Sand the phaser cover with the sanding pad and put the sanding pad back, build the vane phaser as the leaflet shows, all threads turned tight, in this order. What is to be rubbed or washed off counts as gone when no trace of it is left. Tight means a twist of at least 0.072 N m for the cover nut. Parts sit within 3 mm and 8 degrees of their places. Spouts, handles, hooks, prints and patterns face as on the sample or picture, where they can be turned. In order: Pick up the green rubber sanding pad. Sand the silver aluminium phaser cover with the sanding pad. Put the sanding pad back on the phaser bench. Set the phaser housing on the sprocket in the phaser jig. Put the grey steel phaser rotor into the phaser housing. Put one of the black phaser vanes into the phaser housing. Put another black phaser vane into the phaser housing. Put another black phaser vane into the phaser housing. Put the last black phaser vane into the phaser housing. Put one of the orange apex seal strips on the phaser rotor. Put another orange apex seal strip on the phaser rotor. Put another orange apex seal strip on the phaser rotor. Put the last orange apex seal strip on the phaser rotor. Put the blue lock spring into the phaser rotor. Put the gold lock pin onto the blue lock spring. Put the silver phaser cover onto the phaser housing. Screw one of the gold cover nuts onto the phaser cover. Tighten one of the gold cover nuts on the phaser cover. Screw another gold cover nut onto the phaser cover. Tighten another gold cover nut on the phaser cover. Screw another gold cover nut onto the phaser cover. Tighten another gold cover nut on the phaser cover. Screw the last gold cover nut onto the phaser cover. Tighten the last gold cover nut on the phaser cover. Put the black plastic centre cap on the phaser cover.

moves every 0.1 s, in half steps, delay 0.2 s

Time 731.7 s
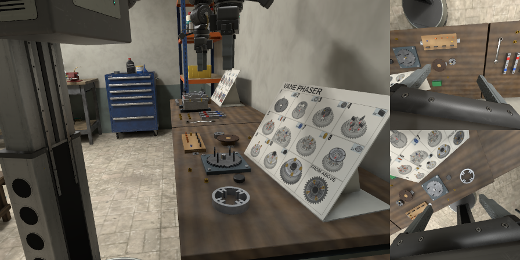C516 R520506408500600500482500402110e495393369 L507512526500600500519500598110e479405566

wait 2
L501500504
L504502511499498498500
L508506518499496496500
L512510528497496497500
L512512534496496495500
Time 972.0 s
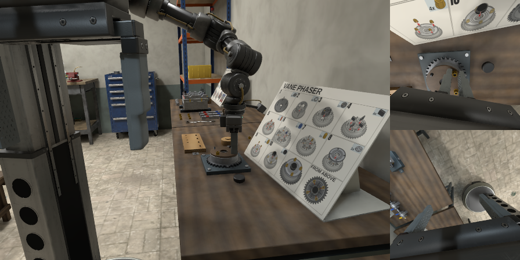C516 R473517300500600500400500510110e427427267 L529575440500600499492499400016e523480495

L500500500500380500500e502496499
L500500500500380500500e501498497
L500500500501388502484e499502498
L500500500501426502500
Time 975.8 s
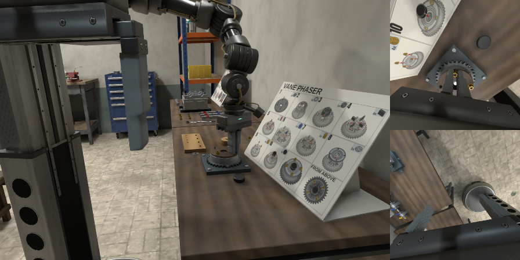C516 R472517300500600500400500510110e427427267 L529575440500600500419500442009e528468489

hold
hold
hold
L499490498
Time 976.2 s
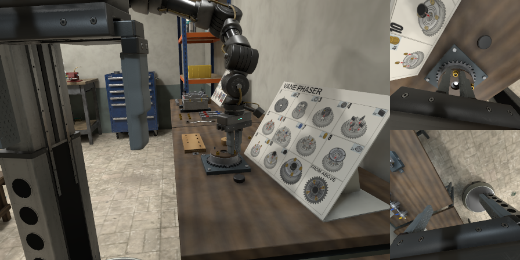C516 R473517300500600500400500510110e427427267 L529575440500600500419500442020e528468489

L501480502500498500504
L500470513500492500500
L500468525500480500500
L502476550500462500500
L504488573500444500500
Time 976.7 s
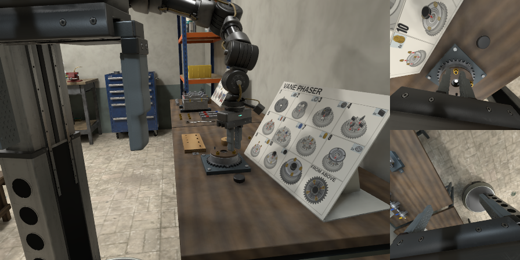C516 R473517300500600500400500510110e427427267 L529572441500600500420500440021e528466491

L503496588500432500500e489496584
L505500594500428500500
L505500595500426500500
L506500593500426500500
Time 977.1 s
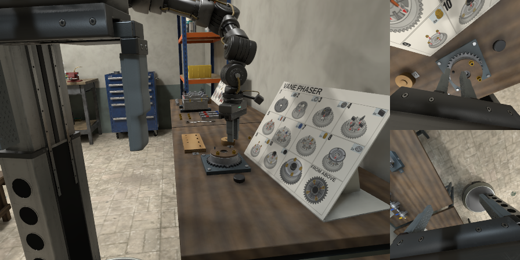C516 R473517300500600500400500510110e427428267 L530568454500600500446500416024e527464505

L512500591501426502500
L523500587500428500500
L531500585500428500500
L539500582500426500500
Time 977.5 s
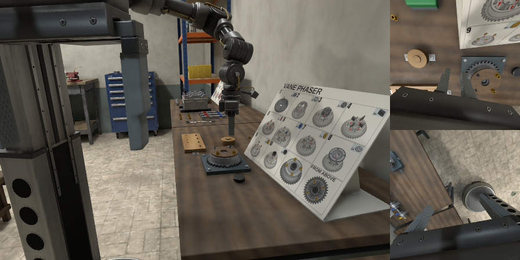C516 R472517300500600500400500510110e427428267 L532568473500600500495500400024e522465523

L544500578500428500500
L549500576500428500500e482492534
L553500575500426500500
L555500574502428499500
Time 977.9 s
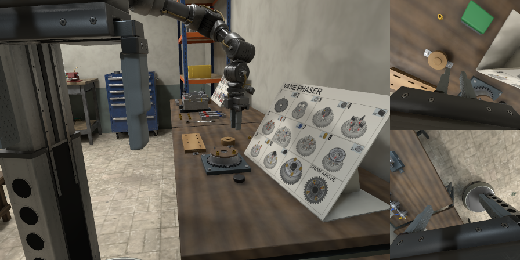C516 R473517300500600500400500510110e427428267 L539568490500600500545500411024e516464535

L554506572502430499500
L550512567500434500500
L540526554500448500500
L530536538500462500500
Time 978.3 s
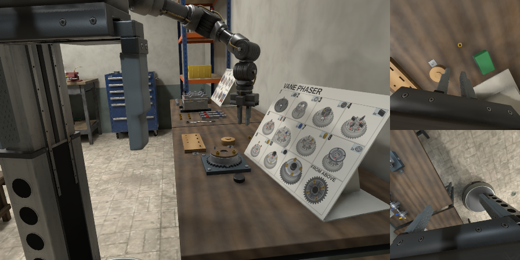C516 R473517300500600500400500510110e427427267 L550569505500600500583500445024e513464539

L518546521501478497500
L511548513501486497500
L504542507
L501528504500498500500
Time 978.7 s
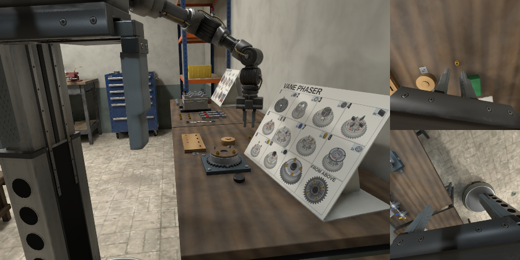C516 R473517300500600500400500510110e427427267 L557575514500600500596500472024e513469536

L502514499
hold
L500500500
hold
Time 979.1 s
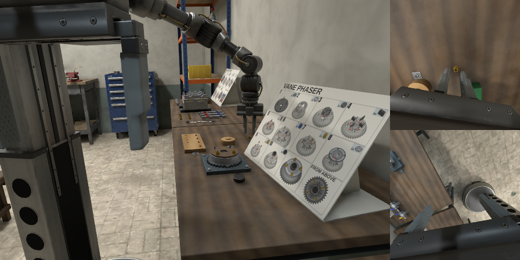C516 R473517300500600500400500510110e427427267 L557582515500600500597500475024e514474533

hold
L501504502500506500500
L503508501500514500500
L502516499500518500500
L502522499500516500500
